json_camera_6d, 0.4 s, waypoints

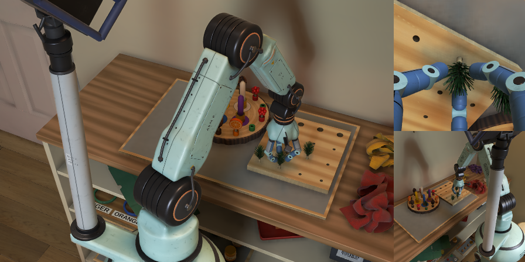R 256 74 1629, 5 73 68, -88 -29 37, 28, tips 0 -23 147, 18 10 147, -19 11 147. Base. Camera 1258, -4 -73 -68
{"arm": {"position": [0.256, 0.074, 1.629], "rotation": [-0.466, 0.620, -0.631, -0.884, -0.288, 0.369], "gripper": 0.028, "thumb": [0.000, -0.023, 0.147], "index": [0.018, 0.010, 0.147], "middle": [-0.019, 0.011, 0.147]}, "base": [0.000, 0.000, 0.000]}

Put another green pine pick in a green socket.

{"arm": {"position": [0.255, 0.058, 1.616], "rotation": [-0.466, 0.620, -0.631, -0.884, -0.288, 0.369], "gripper": 0.010, "thumb": [0.000, -0.013, 0.142], "index": [0.005, 0.003, 0.140], "middle": [-0.006, 0.004, 0.140]}, "base": [0.000, 0.000, 0.000]}
